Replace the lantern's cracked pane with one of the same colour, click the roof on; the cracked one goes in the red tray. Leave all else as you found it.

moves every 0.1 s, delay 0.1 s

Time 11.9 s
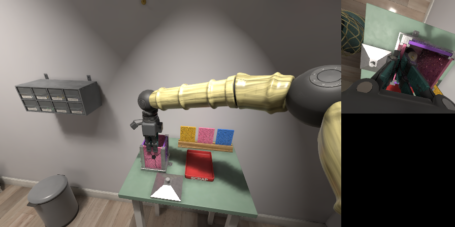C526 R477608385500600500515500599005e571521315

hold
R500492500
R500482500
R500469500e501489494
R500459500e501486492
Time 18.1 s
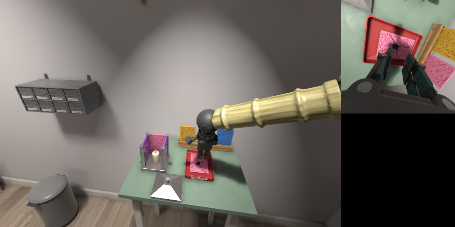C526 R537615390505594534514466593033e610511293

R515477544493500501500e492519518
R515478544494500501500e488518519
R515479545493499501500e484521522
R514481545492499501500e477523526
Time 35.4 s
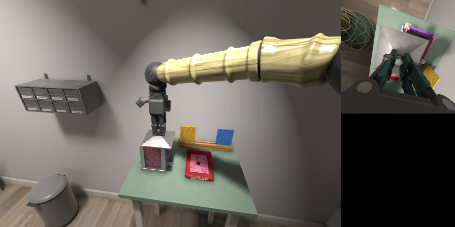C526 R486582383500600499515501599017e573506306

R488521527e479519516
R494521512e492512508
R499517502e499507504
R500513500e501505502
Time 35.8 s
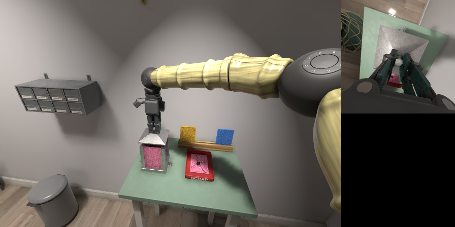C526 R479590397500600499515501599017e563515313

R500508500e501503502
hold
hold
hold
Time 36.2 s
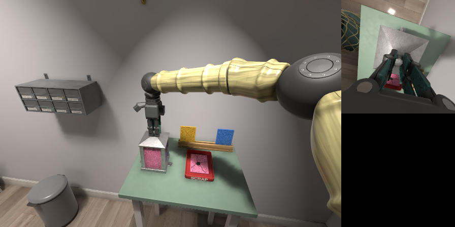C526 R479594397500600500515500599017e563516314

R501501500
R501503500
R500506500
R500508500
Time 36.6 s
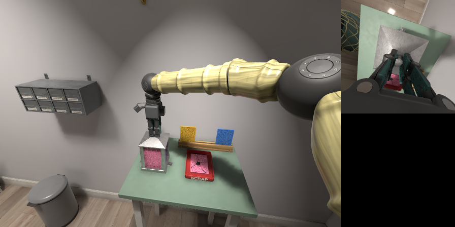C526 R479594398500600500515500599017e564517314

R500513500
R500519500
R500519500
hold
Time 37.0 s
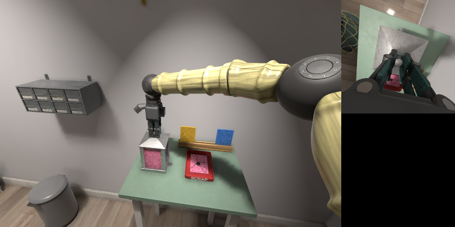C526 R479595398499600501516499599017e564517315

hold
hold
R502510500
R502504500
R502501500
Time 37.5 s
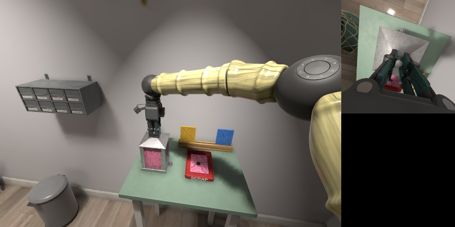C526 R479596398499600500515500599015e563517315

R502499500
R502498500
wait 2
R502499500
R501500499500500499513
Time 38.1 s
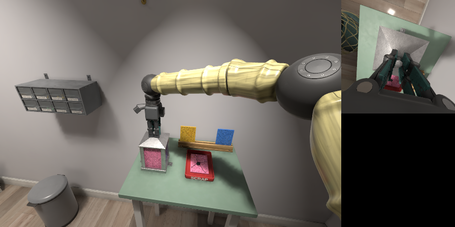C526 R479596398499600500515500599015e563516314

hold
hold
hold
R500499500500500500513
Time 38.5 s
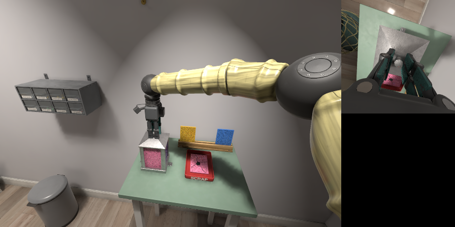C526 R479596397500600500515500599028e563516314

R500490500e501500500
R501478499500500500532e501495497
R502463494e502485491
R502454486500500500540e504477486
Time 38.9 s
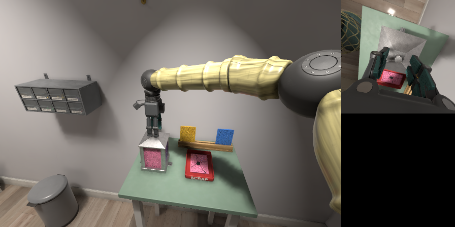C526 R479591397500600500515500599053e563515313

R501458472500500500529e511473481
R502470462500500500529
R503481466
R502488475
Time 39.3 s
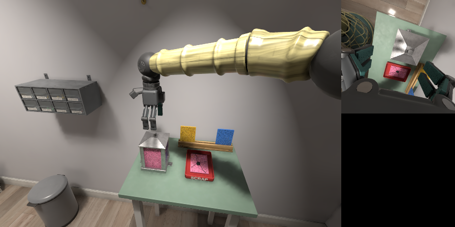C526 R480573385500600501515499599112e568504305

R500496487
hold
hold
hold
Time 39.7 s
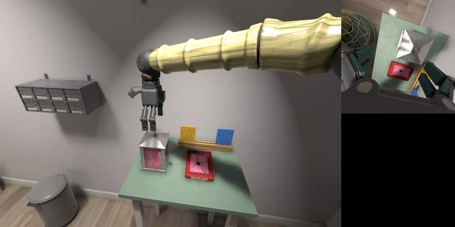C526 R480571380500600501515499599112e571500301

R500500500
hold
hold
hold
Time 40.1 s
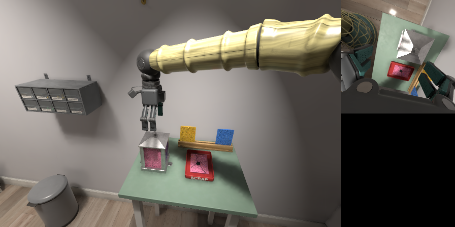C526 R480571380500600501515500599112e571500302

hold
hold
hold
hold
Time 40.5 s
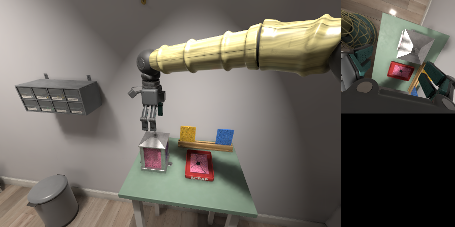C526 R480571380500600500515500599112e571500302

done
